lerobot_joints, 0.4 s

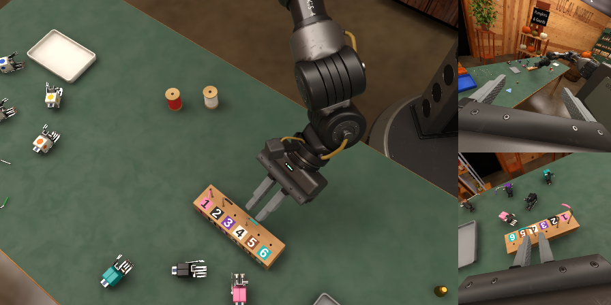R joints 101 103 -114 117 -56 -51 -34, 360 -717 70, 41 -62 -67, -83 -56 0, 16. L joints 71 35 -29 115 -62 26 -89, 462 64 400, -7 -98 -19, -100 7 4, 110. Torso joints 662. Camera 621 -759 820, -45 0 -89, 8 100 -4
{"right_j1.pos": 101.3, "right_j2.pos": 102.8, "right_j3.pos": -113.6, "right_j4.pos": 116.6, "right_j5.pos": -55.5, "right_j6.pos": -51.3, "right_j7.pos": -33.7, "right_grip.pos": 15, "left_j1.pos": 71.0, "left_j2.pos": 35.1, "left_j3.pos": -28.6, "left_j4.pos": 114.6, "left_j5.pos": -62.1, "left_j6.pos": 25.6, "left_j7.pos": -88.9, "left_grip.pos": 100, "t1.pos": 662.5}

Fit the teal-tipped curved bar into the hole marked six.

{"right_j1.pos": 99.6, "right_j2.pos": 101.2, "right_j3.pos": -117.0, "right_j4.pos": 111.5, "right_j5.pos": -45.9, "right_j6.pos": -49.8, "right_j7.pos": -39.7, "right_grip.pos": 15, "left_j1.pos": 70.9, "left_j2.pos": 35.2, "left_j3.pos": -28.6, "left_j4.pos": 114.6, "left_j5.pos": -62.1, "left_j6.pos": 25.6, "left_j7.pos": -88.8, "left_grip.pos": 100, "t1.pos": 662.5}
